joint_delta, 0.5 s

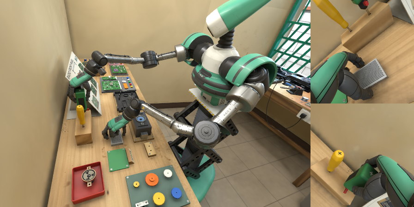R joints 73 18 -51 58 44 -64 17, 711 -113 178, 4 3 -100, 97 22 5, 35, tips 21 20 124, 23 71 125, 5 69 125, -10 43 56, -22 42 51. L joints 56 20 -70 85 20 -71 63, 563 14 19, 1 0 -100, -100 2 -1, 69, tips 15 -5 125, 24 -89 126, 7 -89 125, -10 -40 67, -21 -39 59. Torso joints 266. Base. Camera 634 612 630, -34 -76 -55, -93 34 12

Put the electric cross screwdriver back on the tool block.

R517500507506505477499502t500499500i500501500m500501500r500499500l500500500 L498504504503503506500489t500494500i500505500m500508500r500500500l500500500 B500500500
